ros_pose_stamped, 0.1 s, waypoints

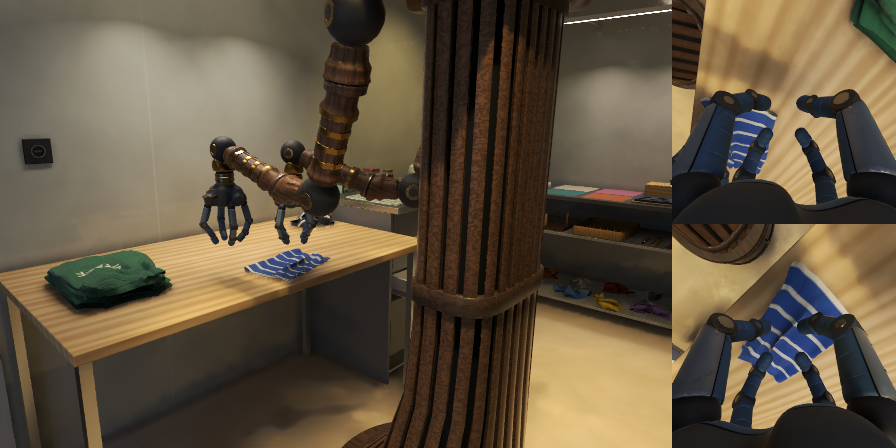R 550 17 922, 0 0 -100, 99 11 0, 58, tips 0 -39 179, 40 0 179, 0 39 179, -39 0 179. L 655 212 936, -1 0 -100, 30 95 0, 57, tips 0 38 179, 38 0 179, 0 -39 179, -39 0 179. Base. Camera -629 1035 1319, 68 -70 -22, -72 -70 0
right_pose: {position: {x: 0.5501, y: 0.0171, z: 0.9217}, orientation: {x: 0.667, y: 0.745, z: -0.002, w: 0.001}}
right_gripper: {position: 0.0580}
right_thumb: {thumb_x: 0.0000, thumb_y: -0.0388, thumb_z: 0.1792}
right_index: {index_x: 0.0395, index_y: -0.0001, index_z: 0.1791}
right_middle: {middle_x: -0.0001, middle_y: 0.0388, middle_z: 0.1790}
right_ring: {ring_x: -0.0394, ring_y: 0.0001, ring_z: 0.1791}
left_pose: {position: {x: 0.6555, y: 0.2120, z: 0.9364}, orientation: {x: -0.153, y: -0.988, z: -0.002, w: 0.003}}
left_gripper: {position: 0.0572}
left_thumb: {thumb_x: 0.0000, thumb_y: 0.0381, thumb_z: 0.1793}
left_index: {index_x: 0.0384, index_y: -0.0002, index_z: 0.1793}
left_middle: {middle_x: 0.0003, middle_y: -0.0386, middle_z: 0.1793}
left_ring: {ring_x: -0.0386, ring_y: 0.0001, ring_z: 0.1792}
base: {forward: 0.0000, left: 0.0000, turn_left: 0.000}

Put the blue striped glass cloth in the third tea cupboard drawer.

right_pose: {position: {x: 0.5461, y: 0.0289, z: 0.9200}, orientation: {x: 0.717, y: 0.697, z: 0.002, w: -0.001}}
right_gripper: {position: 0.0581}
right_thumb: {thumb_x: 0.0000, thumb_y: -0.0387, thumb_z: 0.1792}
right_index: {index_x: 0.0397, index_y: -0.0001, index_z: 0.1791}
right_middle: {middle_x: 0.0000, middle_y: 0.0400, middle_z: 0.1791}
right_ring: {ring_x: -0.0395, ring_y: 0.0001, ring_z: 0.1790}
left_pose: {position: {x: 0.6616, y: 0.2116, z: 0.9354}, orientation: {x: -0.196, y: -0.981, z: -0.001, w: -0.001}}
left_gripper: {position: 0.0560}
left_thumb: {thumb_x: 0.0000, thumb_y: 0.0382, thumb_z: 0.1793}
left_index: {index_x: 0.0382, index_y: -0.0002, index_z: 0.1793}
left_middle: {middle_x: 0.0003, middle_y: -0.0387, middle_z: 0.1792}
left_ring: {ring_x: -0.0387, ring_y: 0.0001, ring_z: 0.1791}
base: {forward: -0.0001, left: 0.0000, turn_left: 0.000}
